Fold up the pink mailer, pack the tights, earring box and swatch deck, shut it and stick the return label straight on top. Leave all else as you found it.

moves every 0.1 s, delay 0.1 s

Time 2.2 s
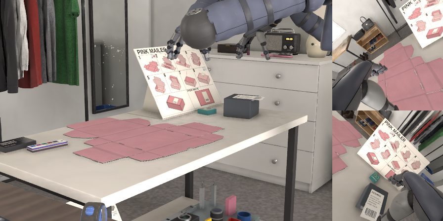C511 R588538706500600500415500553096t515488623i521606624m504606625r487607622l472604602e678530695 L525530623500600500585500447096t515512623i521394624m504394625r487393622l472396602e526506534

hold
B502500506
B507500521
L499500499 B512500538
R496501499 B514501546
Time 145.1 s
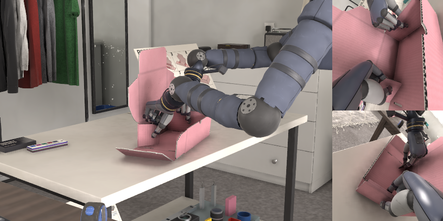C511 R525586646498600501459500409001t515533625i517551622m506546560r490542557l478542551e608536692 L496589608461591511520520404000t515456621i516445624m506454562r490457556l478458551e557553511

R500504508i505476486l500500499
Rt505537482i505475485
hold
hold
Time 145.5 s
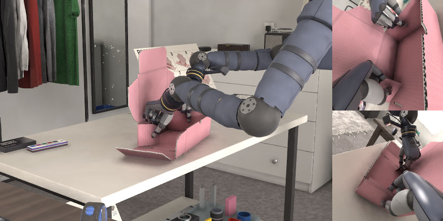C511 R526586647495600493459491409001t515534625i517552623m506547563r490543556l478542551e611538693 L496589608461591511520520404000t515456621i516445624m506454562r490457556l478458551e557553511

R499509506502501498500
R499514505506501496500
R499518505508501494500
R499523506508501494500
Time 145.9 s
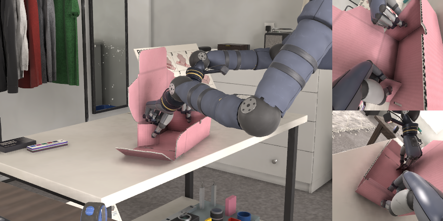C511 R525586647496600496458495409000t515535625i517552623m506547562r490543556l478541551e609537692 L497589608461591511520520404000t515456621i516445624m506454562r490457556l478458551e557553511

R499527506508501494500
R500530507508500494500
R500530507505500495500
hold
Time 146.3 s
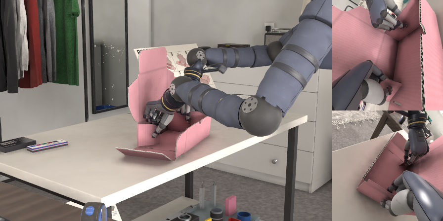C511 R525587647501600510458509410000t515535625i517552622m507545559r490543556l478541551e605534691 L497589607461591511520520404000t514456621i516445624m506454562r490457556l478458551e557553511

Rt505537481i505477487
hold
hold
R500530507499500497500t504533485i504481490m500500504
R500531506t503530487i503484492
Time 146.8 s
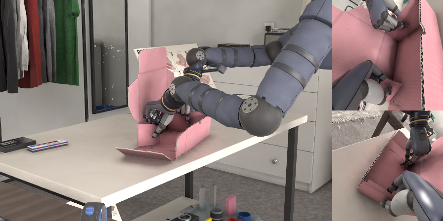C511 R525587647502599511458511410000t515534624i517551622m507545559r490543556l478541551e604534690 L497589607461591511520520404000t514456621i516445624m506454562r490457556l478458551e557553511

R500531506499500497500t503528489i503487494
Rt503527490i502489496
Rt502526491i499490496
Rt502526491i495492497
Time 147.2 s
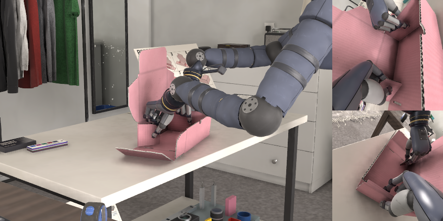C511 R525588647501599511457511410000t515532625i521550622m507544557r490543556l478541551e604535690 L497589607461591511520520404000t514456621i516445624m506454562r490457556l478458551e557553511

Rt502525491
hold
Rt502525491i501492496
Rt502524492
Rt502523492i501494497
R501530508496500498500t502521493i501496498
R502531508494500499500t501519494i500498499
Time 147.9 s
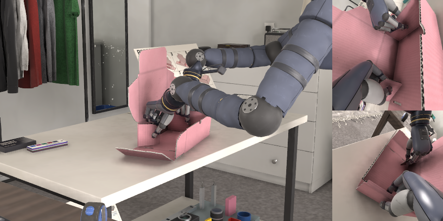C511 R525588647502599512458511410000t515532625i517550622m507544556r490543556l478541551e604535690 L497589607461591511520520404000t514456621i516445624m506454562r490457556l478458551e557553511

Rt501519495i500499500
Rt501519495
R502531509t501518495i500499500
Ri499500500
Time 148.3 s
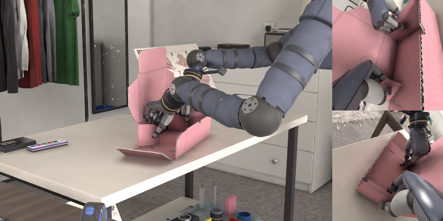C511 R524588646500600509458508410002t515530626i517550622m507544556r490543556l478541551e605535690 L497589607461591511520520404000t514456621i516445624m506454562r490457556l478458551e557553511

Ri500501500
Rt501518495
R503531508
hold
R503529508t501521494i500497499l501500501
R503522509494501498500t503532488i503487494m500501509r500499501
R504513510491500499500t505542480i505478487
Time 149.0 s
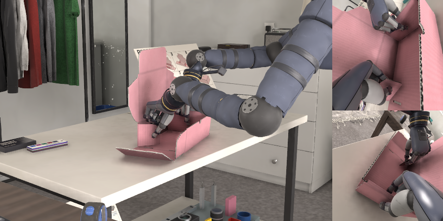C511 R524588647500600510458509410003t515530626i517551622m507544555r490543556l478541551e605535690 L497589607461591511520520404000t514456621i516445624m506455562r490457556l478458551e557553511

R504505511490500500500i503478487m499500507e513503508
R503499511491501500500t505542480m499500505r500501499
R502500510493501500500l500500499
R500502508t506538481i505475484
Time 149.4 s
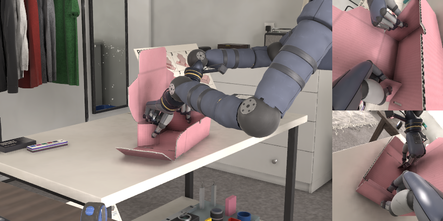C511 R525586648499600501458500409000t514534625i517552623m506547561r490543557l478541552e608535693 L497589608461592511520520404000t515456621i516445624m506454562r490457556l478458551e557553511

Rt506537482i506473484
hold
hold
R499503504503500498500t505535484i505476486
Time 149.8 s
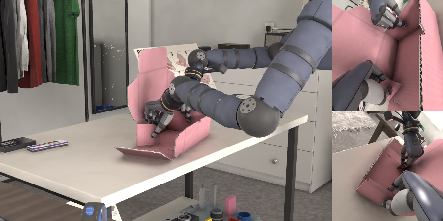C511 R525586648498600499458498409000t514535625i517552623m506547562r490543556l478541551e609536693 L496589608461592511520520404000t514456621i516445624m506454562r490457556l478458551e557553511

R499503503508500496500t505532486i505479488
R498503503510501494500t504528488i504480489
R498503502510501494500t504525489i504481490
R498503502507500496500t504523491i504481491
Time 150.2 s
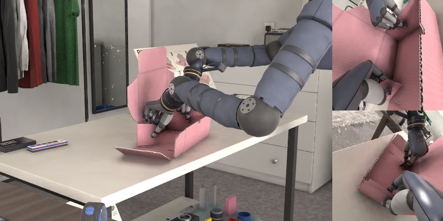C511 R526586649503600509458509410000t514537624i516555624m506546561r490543556l478541551e605533692 L496589608461592511520520404000t514456621i516445624m506454562r490457556l478458551e557553511

Rt503521492
Rt503520492i503482491
Ri503482492
R499504503t502519493i501482492
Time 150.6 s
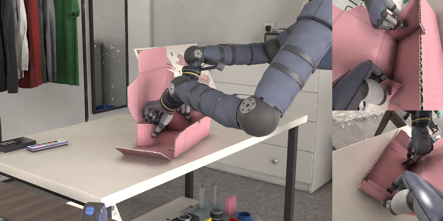C511 R526586649506599515459516410000t514537624i518555624m506545562r490543556l478541551e603532691 L496589608461592511520520404000t514456621i516445624m506454562r490457556l478458551e557553511

R500508503502500498500i492483492
R501512504504500497500t500520492
R500516505505500497500t502520492i495481490
R499520506504500497500t504519493i503483492
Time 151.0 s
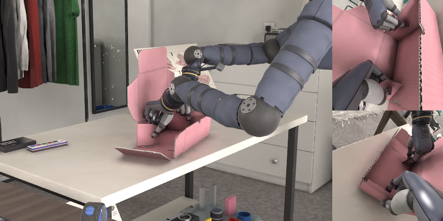C511 R526587649507598517458518411000t514537624i516555624m506546561r490543556l478541551e602532691 L497589608461591511520520404000t514456621i516445624m506454562r490457556l478458551e557553511

R499524507504501497500t504522491i503485493
R499526509505501496500
R500525510
L497522499
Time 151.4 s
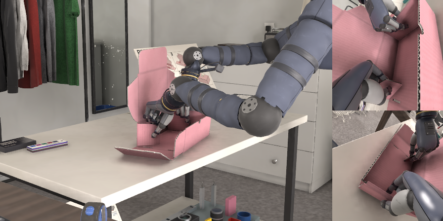C511 R525588648509597522458524413000t515535625i517552622m506545559r490543556l478541551e600532689 L497589608461591511520520404000t514456621i516445624m506454562r490457556l478458551e557553511

hold
hold
R502526510t502522492i501490497
R504529510t502521493i501492498
R506530510t502520493i501493498
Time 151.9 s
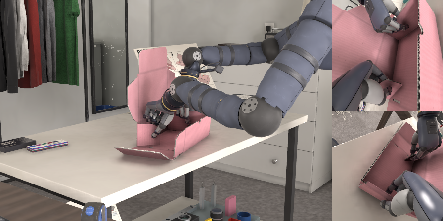C511 R525588648509597524458525413000t515534625i518552622m506545558r490543556l478541551e600532688 L497589608461591511520520404000t514456621i516445624m506454562r490457556l478458551e557553511

R507532510t502519494i501494498
hold
Rt502519494i500495498
Ri500496499
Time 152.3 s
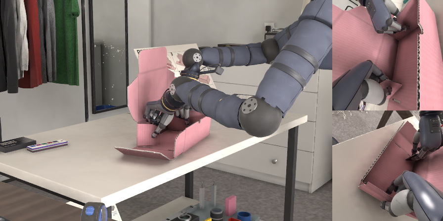C511 R525590648508596525458526413001t514532625i518551622m506544556r490543556l478541551e600532688 L497589607461591511520520404000t514456621i516445624m506454562r490457556l478458551e557553511

hold
Rt502518495
hold
hold
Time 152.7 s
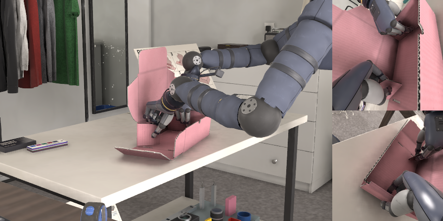C511 R526592648509596526460527413001t514533625i517552623m506545563r490544556l478541551e600533688 L497589608461591511520520404000t514456621i516445624m506454562r490457556l478458551e558553511

R503519509497503499500i501495498 L497518499
R502519508496503499500 L497514499
L497510499
L497507500
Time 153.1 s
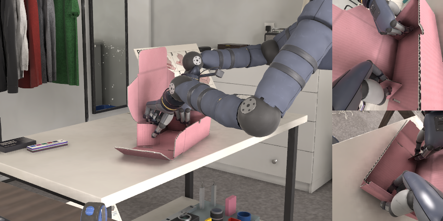C511 R526592647509597524459526412001t514532625i517552623m506545563r490544555l478541551e600533688 L497589607462592510520519404000t514456621i516445624m506455562r490457556l478458551e557553511

hold
L497507501
R503518508
hold
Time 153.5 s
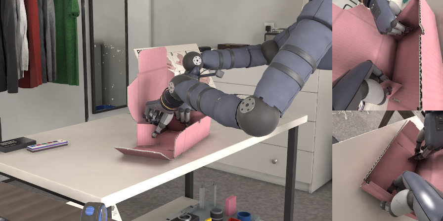C511 R526592647508597525459526412001t514532625i517552623m506545563r490544555l478541551e600533688 L497589607463592510520518404000t514456621i516445624m506455562r490457556l478458551e557553511

hold
R501513507 L497510501
R500508506497503499500 L497513501
R498503505496503499500
R497499504496502499500t501514496i500497499
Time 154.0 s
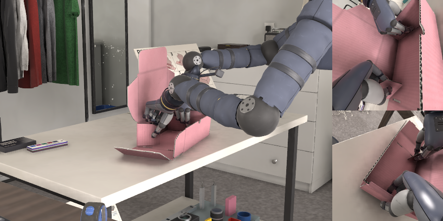C511 R526592647509597524459525412001t514532625i517552623m506545563r490544556l478541551e600533688 L497589608462592510520519404000t514456621i516445624m506455562r490457556l478458551e557553511

Rt501505499i500499500
Rt500499500i500501500r500500499
R498500501t500498500i500502500
Ri500502500r500500499
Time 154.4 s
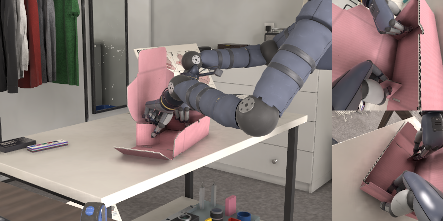C511 R525592648510597522458524412004t514530625i517553623m506545563r490545556l478541551e600533688 L496589608462592510520519404000t514456621i516445624m506455562r490457556l478458551e557553511

hold
R499500502
R499495502496501502500t501501499
R500489503492501504500r500499499
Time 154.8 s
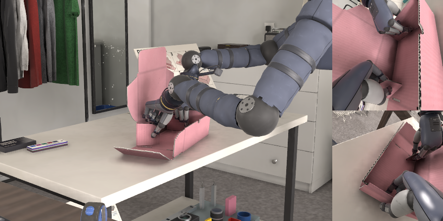C511 R525591648510597521458523412007t514528625i517555623m506545563r490545556l478541551e600533688 L496589608462592510520519404000t514456621i516445624m506455562r490457556l478458551e557553511

R500486504491500504500i500499499
R500487504492500504500
R500492504494501502500
hold
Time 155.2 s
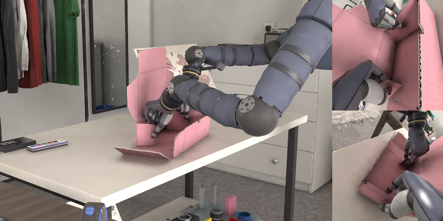C511 R525585649504599509456510411007t514529624i517557624m506545563r490544556l478541550e605533692 L496589608462592510520519404000t514456621i516445624m506455562r490457556l478458551e557553511

Ri501496498
R498502500
Ri501495498
Ri500495499
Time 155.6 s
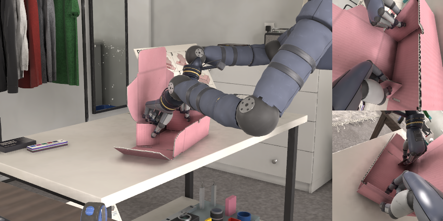C511 R525585648504600508456509411006t514529624i517556623m506545563r490544556l478541550e605534692 L496589608462592510520519404000t514456621i516445624m506455562r490457556l478458551e557553511

R499502501t501505499i498504501m500499511r500496510l501498509
R499508501499499501500t501510498i499501501m500499509r500497508l501498507
R499514502t501511497i500498499m500500502r500499502l501499502
R499519503498500500500t501508498i500498499m500500502r500500501l501500500
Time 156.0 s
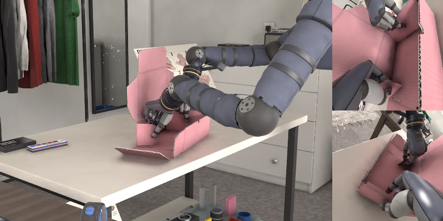C511 R525585648503600507456508410005t515531624i516559624m506543569r490540563l479539557e606534692 L496589608462592510520519404000t514456621i516445624m506455562r490457556l478458551e557553511

R499522503498500500500t501503500i500502501m500499505r500500502l500500502
R500520504t500501500i499506502m500497507r500498503l500500504
Rt500501500i499506502m500499507r500499504l500500502
Rt500504499i499504501m500500504l500500501
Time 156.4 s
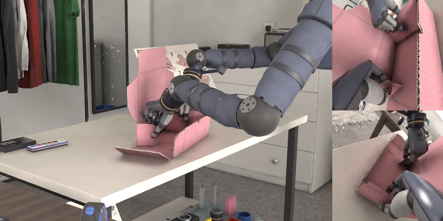C511 R524588648500600506457506410011t515527625i516561625m506544570r490541560l479539559e606535691 L497589607462592510520519404000t514456621i516445624m506455562r490457556l478458551e557552511

Ri499501501m500500504
Rt501506499m499500505r499499507
Rt500505499i500498500m499499505r499500509
R502515506499501497500t501511497i502491497m500499500r500500507
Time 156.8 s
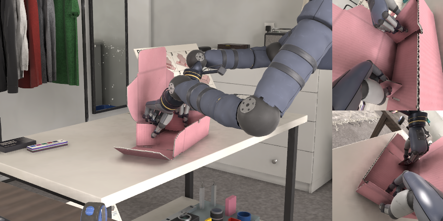C511 R524588648500600507457506410012t515527625i515564626m506544575r490540559l478539559e606535691 L497589607462592510520519404000t514456621i516445624m506455562r490457556l478458551e557553511

R502515507500501496500t502523493i504479492m500499497r500500504l501500498
R502515507500501496500t504535486i506469485r500500501
R502515508501501496500t504537484i505471485m500500497r500500499l501501497
R503514508501502496500i504479488m500500497r500500499
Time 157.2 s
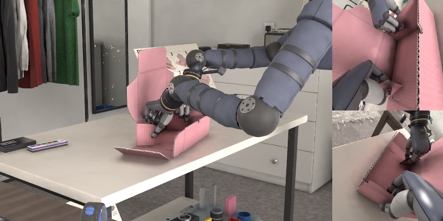C511 R524588648501600510458509410002t515530624i518550621m506544573r490543558l479539557e606535691 L497589607462592510520519404000t514456621i516445624m506455562r490457556l478458551e557553511

R503514509500502496500m500500497l501501498
R503513509m500500497r500499499l500500498
Rm500500497l500500498e504500503
R503513509498502498500m500500497l500500498
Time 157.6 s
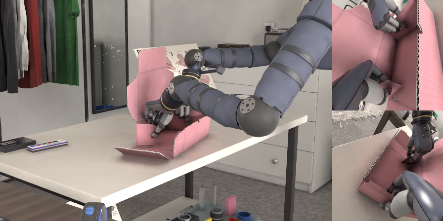C511 R525588648503599513458513410000t515531624i518549621m506544570r490545557l479540555e604534690 L497589607462592510520519404000t514456621i516445624m506455562r490457556l478458551e557553511

hold
Rm500500497l500501498
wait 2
R503516509t504532486i503483490m500500497r500499499l500501498
R504519509t503526490i502488494
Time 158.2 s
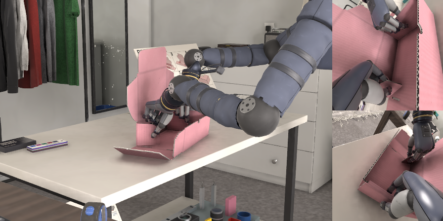C511 R525589648504599514458514410001t515531624i518549621m506545567r490545557l478541552e604533691 L497589607462592510520519404000t514456621i516445624m506455562r490457556l478458551e557552511

R504522509t502522492i501492496
R505525509498502498500t502519494i499495498m500500497
R505528509t502518495i498497499
R506529509t502516495i500499500r500499500
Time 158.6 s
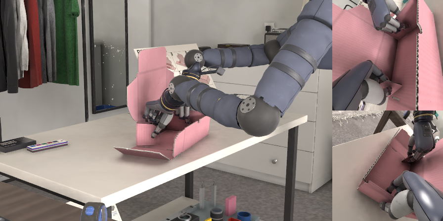C511 R524589648503599515458515410002t515530624i518548621m506546564r490544555l478542550e603533690 L497589607462592510520519404000t513456621i516445624m506455562r490457556l478458551e557552511

R507528510t501516495i500501500
Rt501516496
Rt501516496i500501501
Rt501516496i499501501
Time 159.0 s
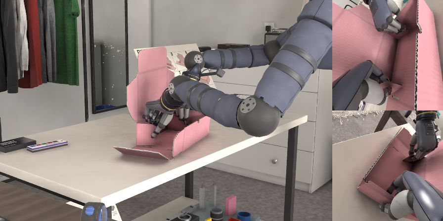C511 R524591648503599516458516410005t515527624i518549621m506546563r490543552l478542550e603534690 L497589607462592510520519404000t513456621i516446624m506455562r490457556l478458551e557552511

R506524509t501516496i499501501
Ri500501500
Rt501516496i500501500m500499500
R505523508
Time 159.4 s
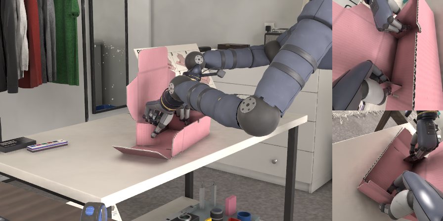C511 R525591649503599516458516411006t515527625i517550622m506546563r490543551l478542550e604534690 L497589607462592510520519404000t512456621i516446624m506455562r490457556l478458551e557552511

Rt501516496 Lt508475486
hold
R497503502500500499500 L497503503500500499500
hold
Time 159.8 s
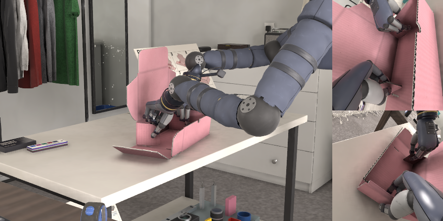C511 R525591649503599516458516411006t515526625i517550622m506545563r490542551l478542550e604534690 L497589607462592510520519404000t512456621i516446624m506455562r490457556l478458551e557552511

hold
R500504501496501500500 L500504499499500500500
L500504499
hold
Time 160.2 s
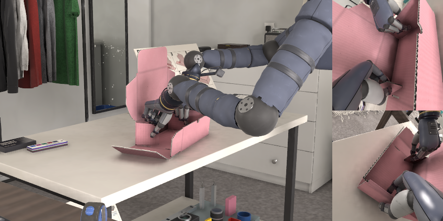C511 R524591649503598518459518411004t516528625i517551622m506545563r490543554l478542550e603533690 L496589608462592511520519404000t513457621i517446624m506455562r490457556l478458551e557552511

hold
hold
hold
hold
Rt500514496
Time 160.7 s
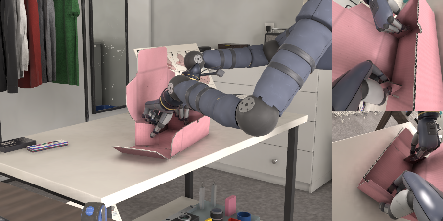C511 R524591649502598518459517410005t516528625i517551622m506545563r490543554l478542550e603533690 L496589608462592511520519404000t513457621i517446624m506455562r490457556l478458551e557552511

hold
hold
hold
hold
hold
hold
hold
Lt508474486i506528484
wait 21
R499501501500500500500
Lt509474485
R499501500
hold
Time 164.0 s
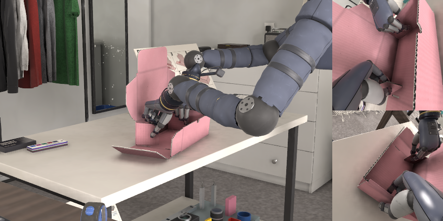C511 R524591650502598519459518410004t517529625i517551622m506545563r490543554l478542550e603533690 L496589608462592511520520404000t513457621i516446624m506455562r490457556l478458551e557552511

R499500500500500500500
hold
hold
hold
R500500500500500500500
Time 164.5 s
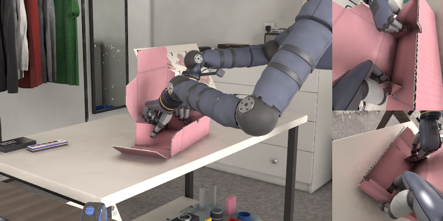C511 R524591650502598520460519410004t517529624i517551622m506545563r490544554l478542550e603533690 L496589608462592511520519404000t514456621i516446624m506455562r490457556l478458551e557552511

hold
Rt499512497
Lt508475485i506527484
Rt499510498 Lt509474485
Rt500504499 L500507499
Rt500499500i500501500 L500511499
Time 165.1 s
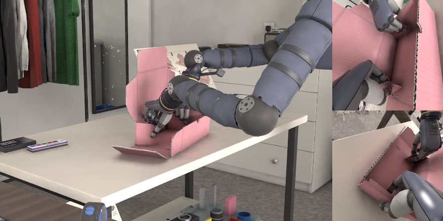C511 R524590650502598521460520411003t517530625i517551622m506545563r490544555l478542550e603533690 L496589608462592511520519404000t514457621i517446624m506455562r490457556l478458551e557552511

R500497501493503500500t500498499i500502500 L500512499
R501493501488505500500t500498499i500503500
R501489503488505500500
R501486504490504500500r500500499
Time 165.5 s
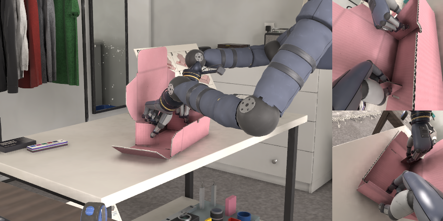C511 R525588649503599510456510411009t516526624i517555623m506545564r490543555l478542550e605534691 L496589608461591512520520404000t514457621i517446624m506455562r490457556l478458551e557553511

R501490504493502500500t501502500
R500497502497501500500t499501500i498508502m500499505r500498504l501498504
Rt499506499i499503501m500499510r500497510l501497509 L500512498
R499501500t499511498i500496500m500499506r500498507l501498506
